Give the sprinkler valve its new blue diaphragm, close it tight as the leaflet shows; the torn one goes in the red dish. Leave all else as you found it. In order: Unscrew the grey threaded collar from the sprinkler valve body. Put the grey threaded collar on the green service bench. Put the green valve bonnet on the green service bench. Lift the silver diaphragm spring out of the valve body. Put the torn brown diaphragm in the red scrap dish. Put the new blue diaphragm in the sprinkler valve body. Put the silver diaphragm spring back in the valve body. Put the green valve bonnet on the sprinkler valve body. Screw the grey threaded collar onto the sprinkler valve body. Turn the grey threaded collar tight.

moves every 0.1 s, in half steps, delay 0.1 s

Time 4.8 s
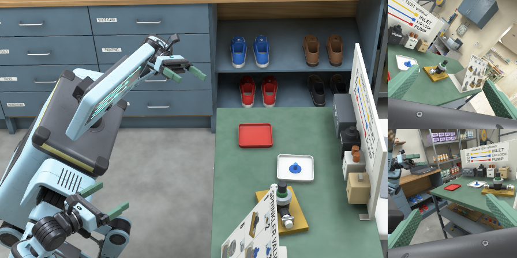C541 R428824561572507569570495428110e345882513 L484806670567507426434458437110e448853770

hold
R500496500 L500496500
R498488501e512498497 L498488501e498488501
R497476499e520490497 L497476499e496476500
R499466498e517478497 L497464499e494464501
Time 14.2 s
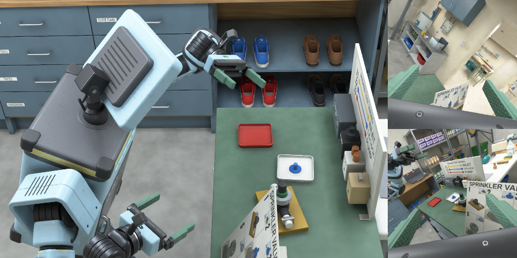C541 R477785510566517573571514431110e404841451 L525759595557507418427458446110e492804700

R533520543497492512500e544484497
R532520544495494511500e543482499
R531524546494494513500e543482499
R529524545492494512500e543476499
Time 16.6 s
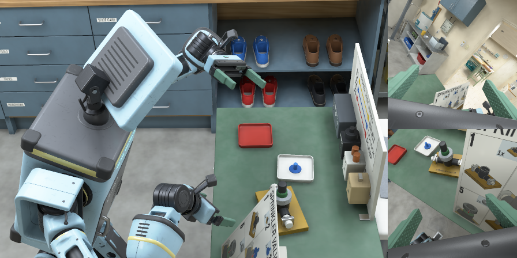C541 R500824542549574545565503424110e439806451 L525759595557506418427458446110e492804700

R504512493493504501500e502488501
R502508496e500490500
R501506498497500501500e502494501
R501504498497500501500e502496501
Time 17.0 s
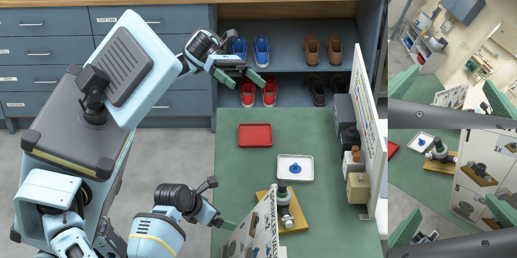C541 R501826541550576541563501423110e439804451 L525759595557507418427458446110e492804700

hold
hold
hold
hold
L509524495511500505468
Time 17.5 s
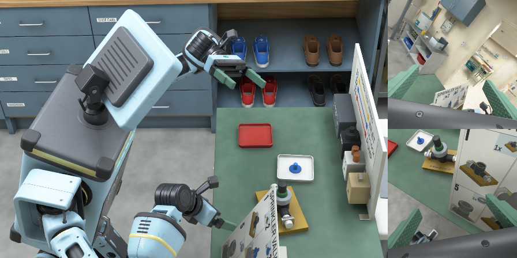C541 R501826541550577541563500423110e440803451 L525759595557507418427458446110e491804700

L516550490523502511500
L525574486533504519500
L530588484540504522500
L530594484543504521500
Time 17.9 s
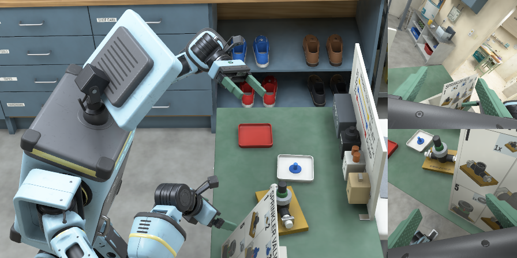C541 R501826541550577541563500423110e440803451 L529771593554528421430462439078e494803696

L530596484543504521500
L529596485544502524500
L529594487544502524500
L529592487544504524500
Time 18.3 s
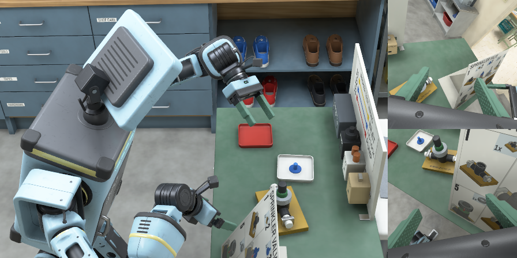C541 R501826541550577541563500423110e440803451 L536792590545561434434472430078e500802687

L529592487544506524500
L528590489544506524500
L528588489541506525500
L526588488541506525500
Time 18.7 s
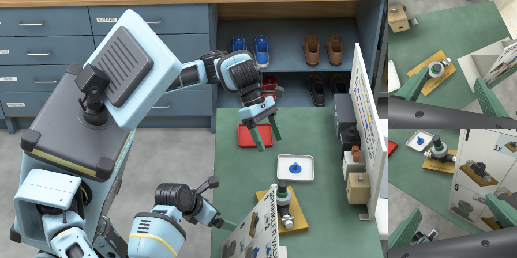C541 R501826541550577541563500423110e440803451 L543812587529586457435484425078e507801674

L525588490541506525500
L525586490541506525500
L525582490540506524500
L521566493532506520500
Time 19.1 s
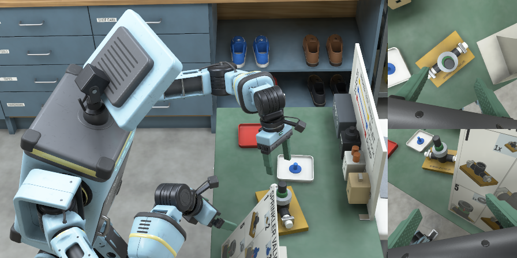C541 R501826541550577541563500423110e440803451 L549832585509598485434495425078e511802656

L515548496524504514500
L508526497513502506500
hold
hold
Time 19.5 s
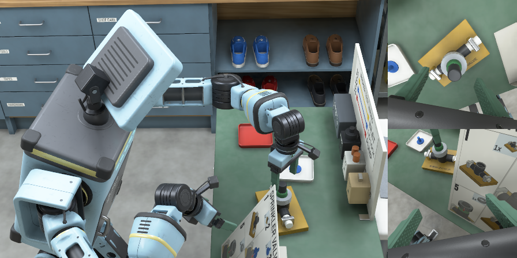C541 R501826541550577541563500423110e440803451 L552840584500600500432500427078e511803647

L498522499
L495546497e499518506
L495560497e499524506
L496558498
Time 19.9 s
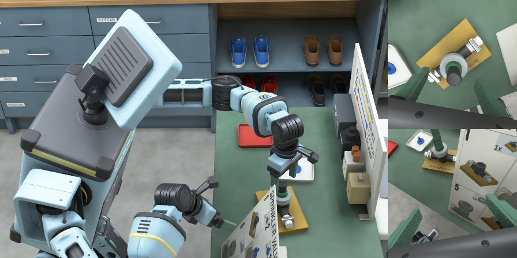C541 R501826541550577541563500423110e440803451 L551847584500600500432500427078e511806648

L497554501
L500544500
R500500500 L500526500
hold
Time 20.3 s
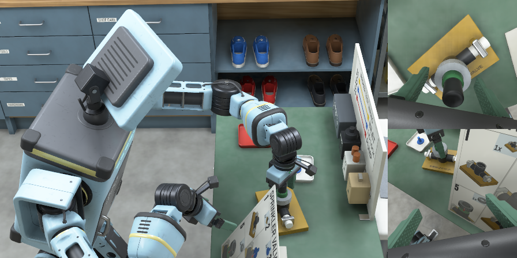C541 R501826541550577541563500423110e440803451 L551858584500600500432500427078e510811649

hold
L500500500500500500460
L500500500500500500460
L500500500500500500460
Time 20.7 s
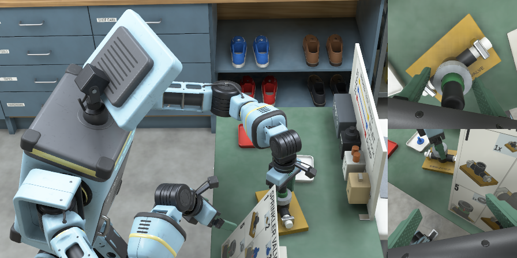C541 R501826541550577541563500423110e440803451 L550858583500600499432500427059e510811649

L500500500500500500460
L502500501502500501490
L502500501500500500490
L502500501501500498490
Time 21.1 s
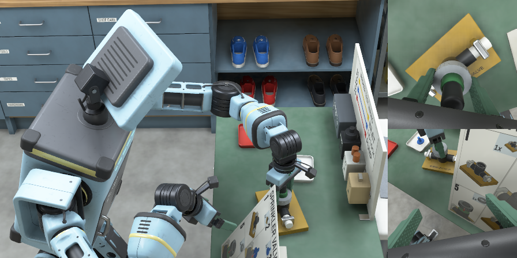C541 R501826541550577541563500423110e440803451 L550858583500600500432499427058e510811649

hold
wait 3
L502500501501454498500
L502500501503408499500
L502500501503390499500
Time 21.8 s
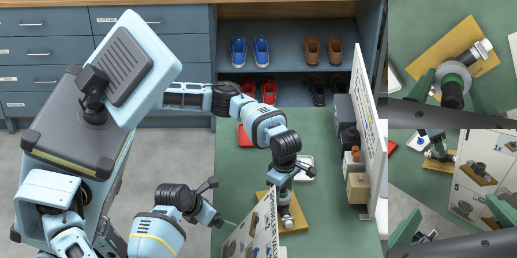C541 R501826541550577541563500423110e440803451 L550858583500600499451499413058e510812649

L502500501503390499500e501502498
L502500501503390499500
L502500501504390500500
L500500500504390500500
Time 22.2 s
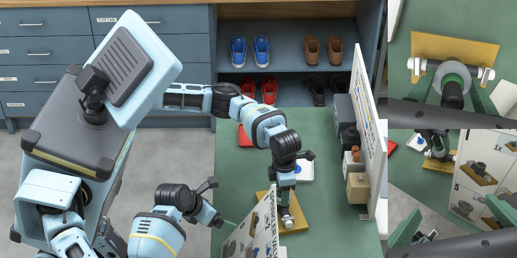C541 R501826541550577541563500423110e440803451 L550858584500600499531499405058e510814649

L500500500504390502500
L500500500504390502500e499502493
L500500500504390502500
L501500498501390503500
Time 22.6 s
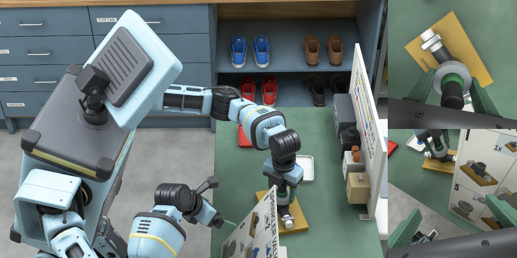C541 R501826541550577541563500423110e440803451 L550858584501600499591499459058e510815648

L503500499501390503500
L503500499501390503500
L503500499501390503500e498506495
L503500499499390502500
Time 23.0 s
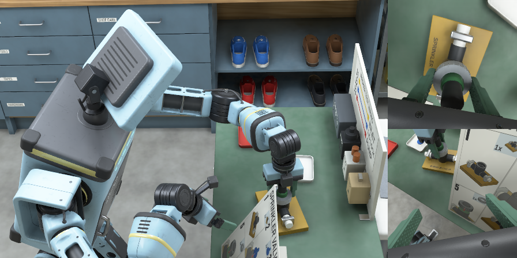C541 R500826541550577541563500423110e440803451 L550858584501600500592499539058e509818647

L503500499500390500500
L503500499500390500500
L503500499500390500500
L503500499500390500500e498508495
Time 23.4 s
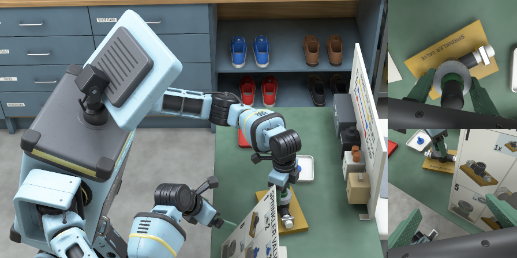C541 R500826541550577541563500423110e440803451 L550857583500600500533500594058e509821646

L504500500503388499500
L504500502503390499500
L504500502503390499500
L504500502503390499500
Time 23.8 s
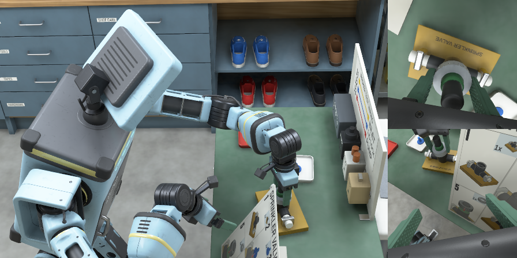C541 R500826541550577541563500423110e440803451 L550857583500600499453501588058e508824645

L504500502503390499500e496510489
L504500502504390502500
L501502503504394502500
L501502503502414501500e501498498
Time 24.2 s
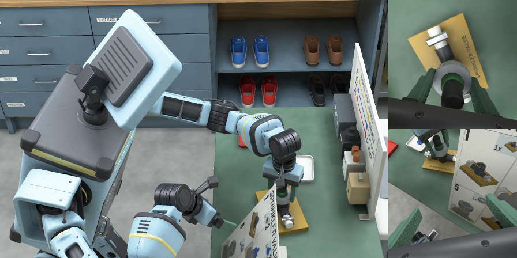C541 R500826541550577541563500423110e440803451 L550857583501600499403501525058e507827642

L501502503502440501513
L501502503502468501500
hold
hold
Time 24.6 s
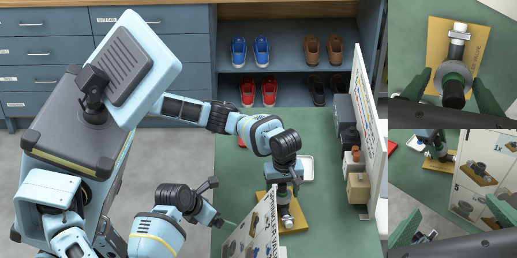C541 R501826541550577541563500423110e440803451 L551857584500600500401500487071e507826643

L501498498500508500500e505492504
L501498498500548500500e512470517
L500498500499588502500e514454525
L499498502497606501500
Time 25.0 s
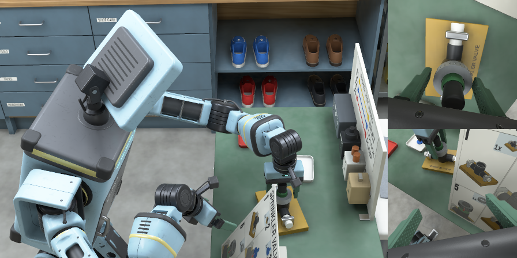C541 R501826541550577541563500423110e440804451 L551857583500600500401500512071e509821645

L499500502497608501500
L500500500500610500500e502482505
L501498498500610500500
L500500500499610502500
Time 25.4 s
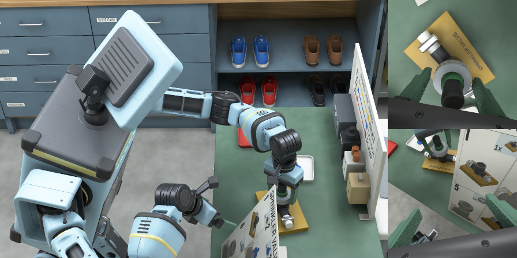C541 R501826541550577541563500423110e440803451 L551857584500600500441500581071e510817647

L500502500499608502500
L500498500498610499500
L500500500498610499500e504486506
L500500500499608502500
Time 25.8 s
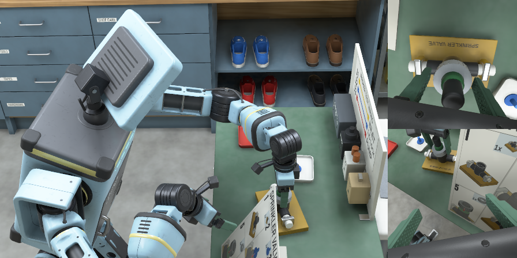C541 R501826541550577541563500423110e440803451 L550857584500600500520500598071e510815648

L500500500499608502500
L500500500500610500500
L500500500500610500500
L498500499500610500500e503488504
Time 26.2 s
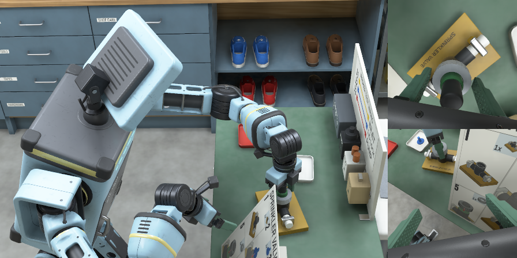C541 R501826541550577541563500423110e440803451 L551857584500600500586500552071e510813648

L498500499500610500500
L500500500497610501500
L502498501497610501500
L501500503500608500500
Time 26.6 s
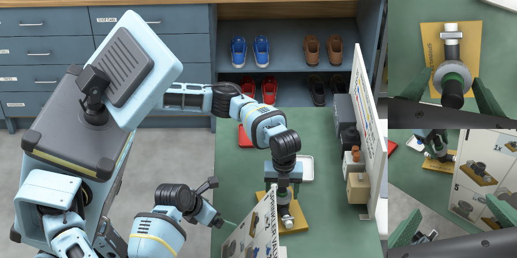C541 R501826541550577541563500423110e440804451 L550857583500600499596500471071e511812649

L500500500500608500500e500488500
L500500500500610500500
L500498500498610499500
L500502500499610502500
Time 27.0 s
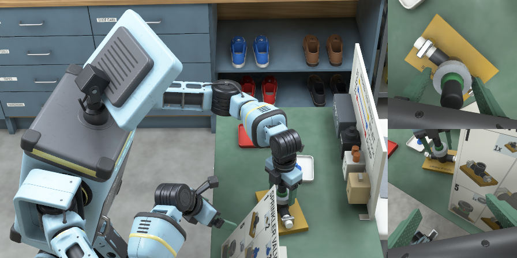C541 R501826541550577541563500423110e440803451 L550857584500600500543500410071e511810649

L500500500500610500500
L500500500500610500500e501488503
L500500500500604500500
L500500500499584502500
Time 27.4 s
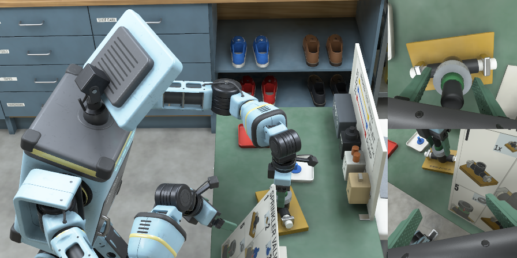C541 R501826541550577541563500423110e440803451 L550857584500600501463501407071e511808649

L500500500497558501500
L500500500498530499500
hold
hold
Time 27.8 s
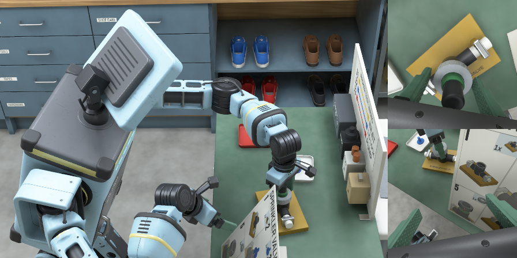C541 R501826541550577541563500423110e440803451 L550857584500600500432500427071e511808650

L500500500500498500460
L500500500500500500460
L500500500500500500460
L500500500500500500490
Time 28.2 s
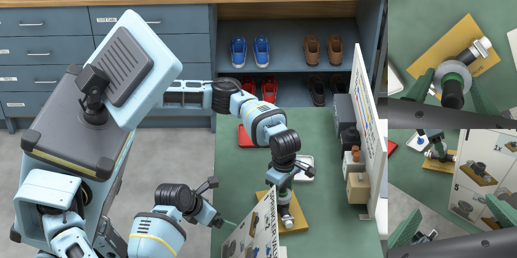C541 R501826541550577541563500423110e440803451 L550857584500600500432500427058e511808650

L500500500500500500490
L500500500500500500490
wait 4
L500500500500454500500
L500500500502408501500
L500500500502390501500e501500498
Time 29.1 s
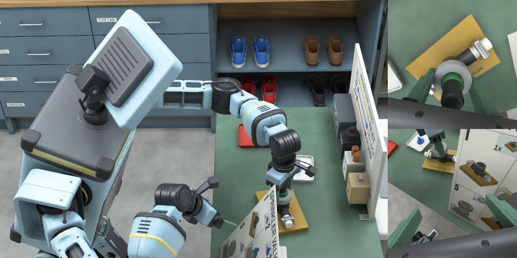C541 R501826541550577541563500423110e440803451 L550857584500600500451500413058e511809649

L500500500500390500500
L500500500503390499500
L502500501503390499500
L502500501502392501500e499502497
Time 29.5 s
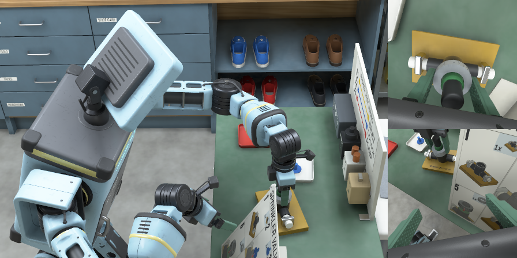C541 R501826541550577541563500423110e440804451 L550857584500600499531499405058e511810649

L501500503502390501500
L501500503502390501500
L499500502502390501500
L499500502502390501500e500502496
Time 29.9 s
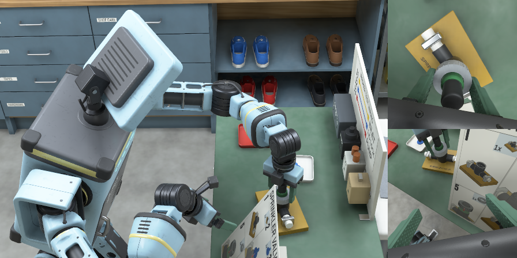C541 R501826541550577541563500423110e440803451 L550857583501600499591499459058e511812649

L499500502502390501500
L499500502502390501500
L499500502502390501500
L499500502501390503500e500504496
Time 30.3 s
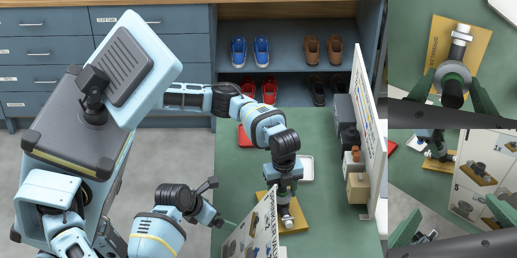C541 R501826541550577541563500423110e440803451 L550857583501600499592499540058e510813649

L499500502501390503500
L499500502502390501500
L499500502502390501500
L499500502502392501500
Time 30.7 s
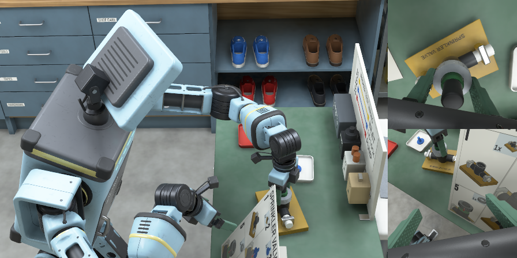C541 R501826541550577541563500423110e440803451 L550857583500600500532500595058e510815648

L499500502502390501500e499506497
L499500502502390501500
L499500502502390501500
L499500502502390501500
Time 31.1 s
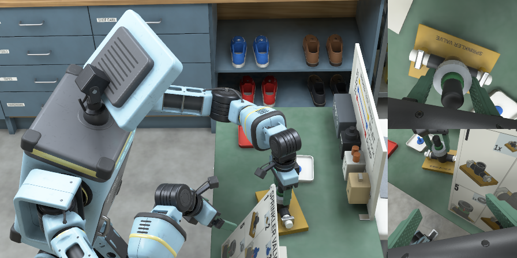C541 R501826541550577541563500423110e440803451 L550857583500600499452501588058e510817647

L499500502502390501500e498506495
L499500502502390501500
L499500502502396501500
L499500502502416501500
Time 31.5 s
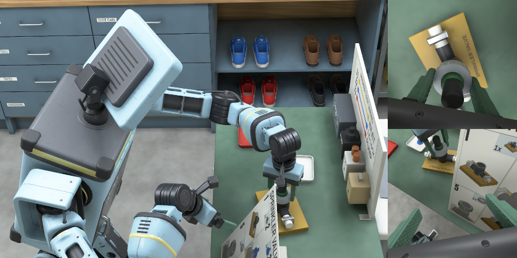C541 R501826541550577541563500423110e440803451 L550857584501600499403501524058e509820647

L499500502501442503513
L499500502501470503500
hold
hold
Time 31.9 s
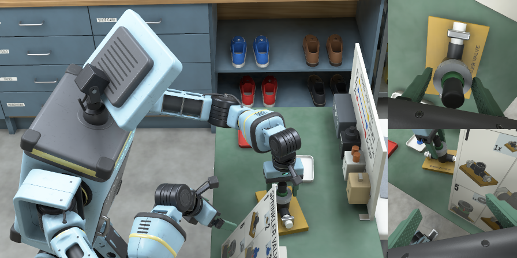C541 R501826541550577541563500423110e440803451 L550857584500600500401500487071e509821646

L499500497500508500500
L501500498500546500500
L500500500500588500500e505482507
L500500500500606500500
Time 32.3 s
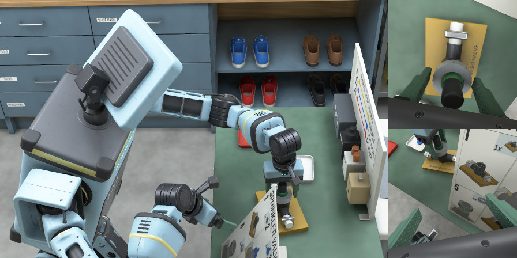C541 R501826541550577541563500423110e440803451 L550857584500600500401500512071e509819646

L500500500499608502500
L500498500497610501500
L500500500497610501500
L500500500500610500500e502484505
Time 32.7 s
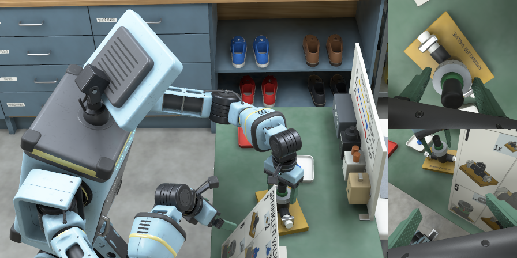C541 R501826541550577541563500423110e440803451 L550857584500600500441500581071e510817647

L500500500500610500500
L500498500498610499500
L500500500499608502500
L500500500500610500500
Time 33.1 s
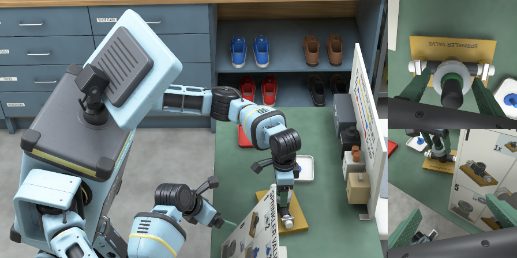C541 R501826541550577541563500423110e440803451 L550857584500600500520500598071e510815648

L500500500500610500500e503486504
L500500500500610500500
L500500500499610502500
L500500500499608502500
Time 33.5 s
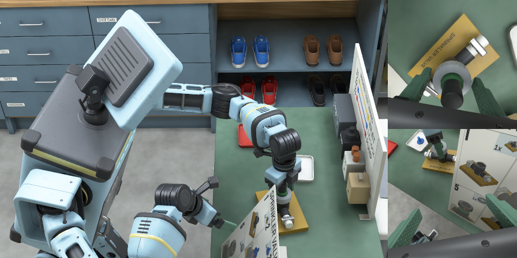C541 R501826541550577541563500423110e440803451 L550857584500600500586500551071e510812649

L500500500498608499500
L500500500498610499500e503486504
L500500500500610500500
L502498501500608500500
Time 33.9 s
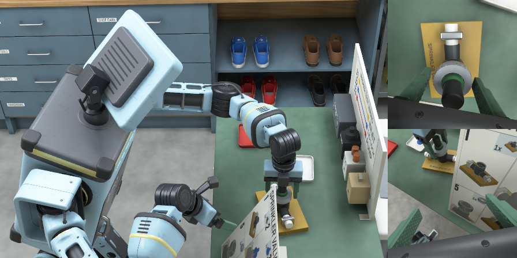C541 R501826541550577541563500423110e440803451 L550857584500600500596500471071e511810649

L500500500499610502500
L500500500499610502500
L500500500500610500500
L500500500498610499500e501490503
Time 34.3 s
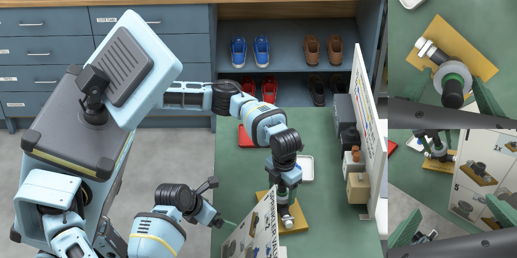C541 R501826541550577541563500423110e440803451 L550857584500600500543500410071e511810649

L500500500498610499500
L500500500500608500500
L500500500500604500500
L500498500499584502500
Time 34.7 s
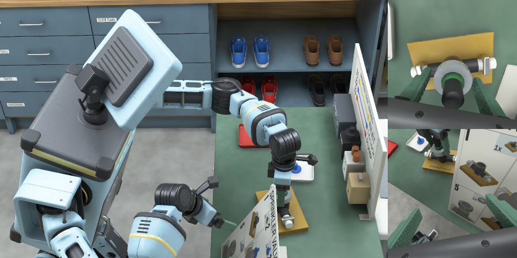C541 R501826541550577541563500423110e440803451 L550857584500600500463500407071e511808649

L500500500499558502500
L500500500500530500500
hold
hold
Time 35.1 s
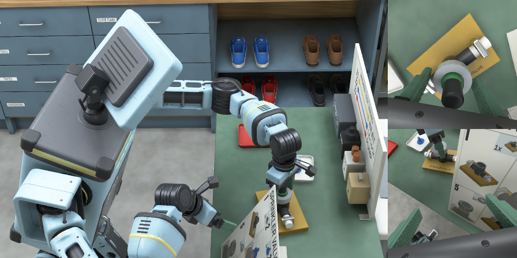C541 R501826541550577541563500423110e440803451 L550857584500600500432500427071e511808649

L500500500500500500460
L500500500500500500460
L500500500500500500460
L500500500500500500460
